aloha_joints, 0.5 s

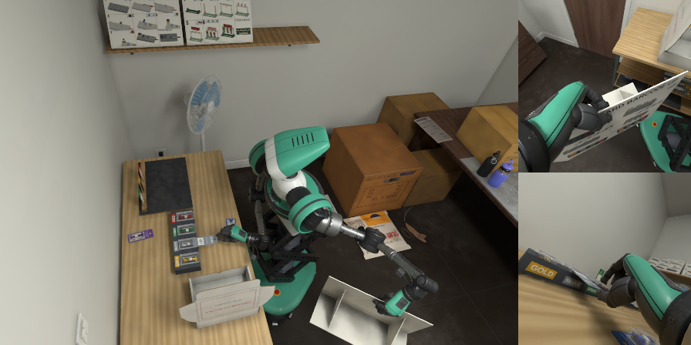R joints 12 3 -67 99 -96 -104 83, 395 -27 63, 72 -51 -47, 35 -33 88, 7, tips 15 31 125, 16 62 125, 6 44 74, -10 40 66, -22 39 59. L joints -60 33 111 82 102 -115 -14, -16 624 228, 4 -56 -83, -83 -47 28, 0, tips 16 -39 124, 22 -51 126, 4 -52 125, -12 -49 122, -27 -48 109. Torso joints 225. Base. Camera 771 893 1553, -37 -60 -71, -88 46 7
[-1.044, 0.569, 1.946, 1.436, 1.776, -1.999, -0.253, 0.00, 0.016, -0.039, 0.124, 0.022, -0.051, 0.126, 0.004, -0.052, 0.125, -0.012, -0.049, 0.122, -0.027, -0.048, 0.109, 0.218, 0.053, -1.176, 1.722, -1.673, -1.819, 1.453, 0.07, 0.015, 0.031, 0.125, 0.016, 0.062, 0.125, 0.006, 0.044, 0.074, -0.010, 0.040, 0.066, -0.022, 0.039, 0.059, 0.225, 0.000, 0.000, 0.000]

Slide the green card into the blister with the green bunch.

[-1.046, 0.570, 1.947, 1.436, 1.776, -2.000, -0.251, 0.00, 0.019, -0.067, 0.111, 0.019, -0.031, 0.116, 0.004, -0.049, 0.124, -0.011, -0.045, 0.119, -0.027, -0.048, 0.109, 0.235, 0.050, -1.154, 1.716, -1.656, -1.800, 1.450, 0.07, 0.015, 0.031, 0.125, 0.015, 0.062, 0.125, 0.006, 0.044, 0.075, -0.010, 0.040, 0.066, -0.021, 0.040, 0.060, 0.225, 0.000, 0.000, 0.000]
